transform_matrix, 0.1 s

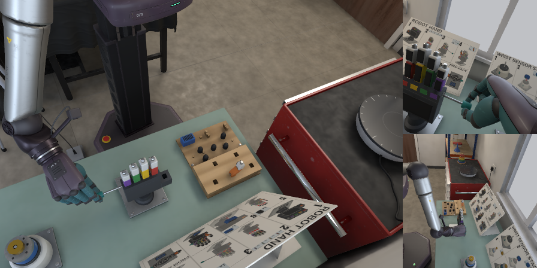R 508 -356 141, 39 30 -87, 92 -12 38, 4, tips 16 33 124, 17 58 126, 7 45 63, -10 43 56, -22 42 51. Base. Camera 816 -347 839, -39 38 -84, 57 81 11
matrix: -0.011 0.919 0.395 0.508 0.948 -0.117 0.297 -0.356 0.319 0.377 -0.869 0.141; gripper: 0.004; thumb: 0.016 0.033 0.124; index: 0.017 0.058 0.126; middle: 0.007 0.045 0.063; ring: -0.010 0.043 0.056; little: -0.022 0.042 0.051
base: 0.000 0.000 0.000

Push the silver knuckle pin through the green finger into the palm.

matrix: -0.012 0.919 0.395 0.509 0.947 -0.116 0.298 -0.349 0.320 0.377 -0.869 0.142; gripper: 0.000; thumb: 0.017 0.049 0.119; index: 0.019 0.042 0.120; ring: -0.010 0.043 0.055
